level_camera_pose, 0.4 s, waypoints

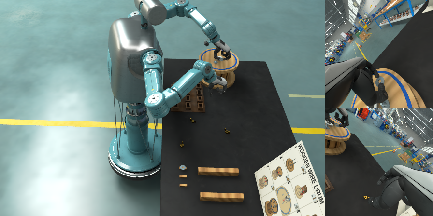R 308 1053 1204, 0 100 1, 97 0 23, 26, tips 15 18 124, 15 75 125, 6 43 74. L 395 1110 1592, 0 100 0, -98 0 19, 11, tips 18 -28 107, 18 -64 108, 6 -45 63. Base. Camera 2157, 2 69 72, 100 -2 0
R577763551500600501597500523026t500500500i500500500m500500500 L599777648500600500402500519011t500500500i500500500m500500500 B500500500

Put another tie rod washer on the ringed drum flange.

R577763551500600501597500523025 L596779670500600500401500511000t500497498i500505498
